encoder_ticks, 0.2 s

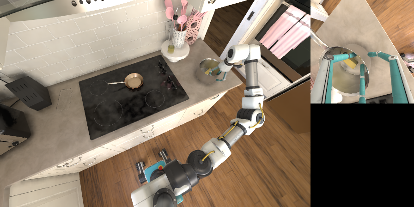R joints 86 84 -46 68 -111 105 45, 500 -717 79, 17 -17 -97, -37 90 -22, 41, tips 0 -27 199, 23 14 199, -23 14 199. Torso joints 230. Base. Camera 168 -39 821, 39 -18 -90, -43 -90 -1
3030,3001,1520,2820,788,3243,2555,41,0,-27,199,23,14,199,-23,14,199,230,0,0,2048

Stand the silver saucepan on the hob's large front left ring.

2988,3026,1505,2837,827,3197,2569,20,0,-15,196,7,5,194,-7,5,194,230,0,0,2048
